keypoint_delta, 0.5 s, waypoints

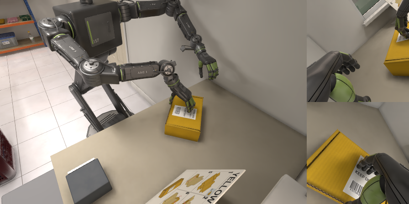R 137 566 601, -11 99 2, 95 11 -28, 82, tips 14 -1 124, 21 95 125, 4 97 125, -12 94 122, -27 96 107. L 304 519 786, 15 91 -38, -35 41 84, 66, tips 15 -6 124, 21 -87 125, 4 -88 125, -13 -88 122, -27 -90 109. Base. Camera 1460, 0 67 74, 100 0 0

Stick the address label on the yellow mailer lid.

R477501507495495502486502505t500500500i500500500m500493501r500500500l500500500 L500500500501498496498502504t500500500i500500500m500500500r500500500l500500500 B500500500
